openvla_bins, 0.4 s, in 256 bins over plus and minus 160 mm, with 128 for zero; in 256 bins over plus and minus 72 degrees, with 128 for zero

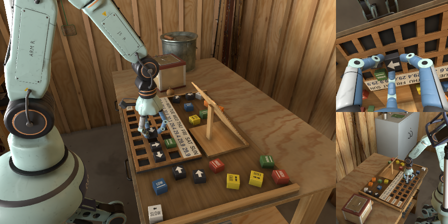R -62 68 854, 4 84 54, 49 -48 72, 40, tips 0 -28 146, 24 14 147, -24 13 146. Base. Camera 586, -4 -85 -53

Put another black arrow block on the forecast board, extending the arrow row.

129 134 132 128 127 128 44 128 128 128 128 127 128 128 128 128 128 128 128
